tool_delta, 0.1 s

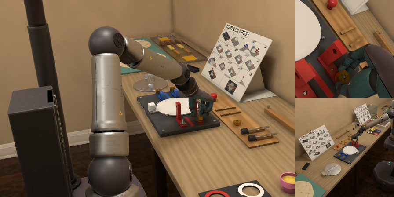R 156 636 1304, -1 100 0, 79 1 61, 18, tips 15 30 124, 24 63 124, 6 64 124, -10 40 63, -21 39 57. Base. Camera 682, -3 39 92, 100 7 0

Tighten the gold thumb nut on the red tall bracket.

R500502499499500555485t503528489i498487496m500486494r500500498l501501497 B500500500
